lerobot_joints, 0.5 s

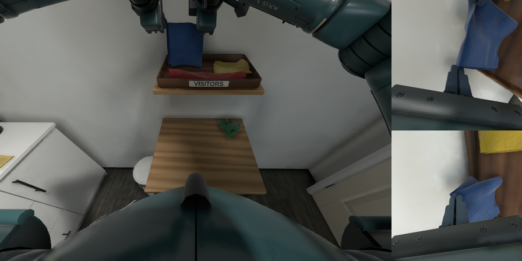R joints 107 15 -82 79 -126 74 155, 650 -18 512, 85 8 -52, -52 1 -85, 2. L joints 117 30 -96 87 65 -63 -26, 649 105 514, 85 -9 -52, -52 -1 -85, 2. Torso joints 430. Base. Head 0 48. Camera 108 0 596, 67 0 -74, 0 -100 0
{"right_j1.pos": 107.4, "right_j2.pos": 15.5, "right_j3.pos": -82.5, "right_j4.pos": 78.9, "right_j5.pos": -126.2, "right_j6.pos": 74.2, "right_j7.pos": 154.6, "right_grip.pos": 2, "left_j1.pos": 117.3, "left_j2.pos": 29.6, "left_j3.pos": -96.4, "left_j4.pos": 87.0, "left_j5.pos": 64.9, "left_j6.pos": -63.5, "left_j7.pos": -26.2, "left_grip.pos": 2, "t1.pos": 429.6, "forward.pos": 0.0, "left.pos": 0.0, "turn_left.pos": 0.0, "pan.pos": 0.1, "tilt.pos": 48.0}

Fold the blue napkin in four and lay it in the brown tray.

{"right_j1.pos": 105.0, "right_j2.pos": 13.6, "right_j3.pos": -83.7, "right_j4.pos": 73.0, "right_j5.pos": -129.7, "right_j6.pos": 68.8, "right_j7.pos": 153.0, "right_grip.pos": 3, "left_j1.pos": 114.2, "left_j2.pos": 27.5, "left_j3.pos": -97.4, "left_j4.pos": 81.7, "left_j5.pos": 61.1, "left_j6.pos": -58.7, "left_j7.pos": -26.8, "left_grip.pos": 3, "t1.pos": 430.4, "forward.pos": -0.2, "left.pos": -0.2, "turn_left.pos": 0.0, "pan.pos": 0.2, "tilt.pos": 47.9}
